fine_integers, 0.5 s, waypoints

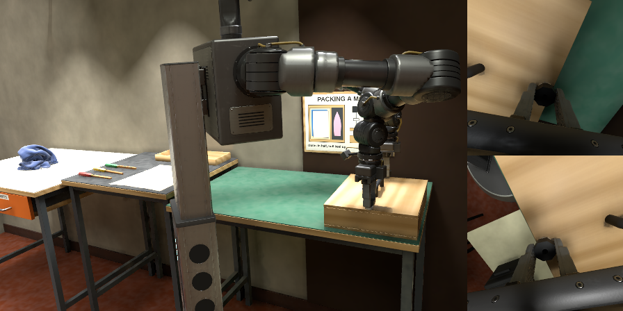R 403 -165 101, 0 0 -100, 80 60 0, 30. L 626 72 101, 0 0 -100, 60 80 0, 30. Base. Camera -230 -1143 535, 22 95 -23, 97 -24 -7
40257,-16478,10085,-14016,-28107,-11,3048,62623,7239,10059,-9868,-29792,-12,3046,0,0,0

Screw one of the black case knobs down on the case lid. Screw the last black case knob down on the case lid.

40181,-16421,10058,-27200,-15713,-13,15,62832,7261,10025,-24841,-19189,-39,0,3,0,-3
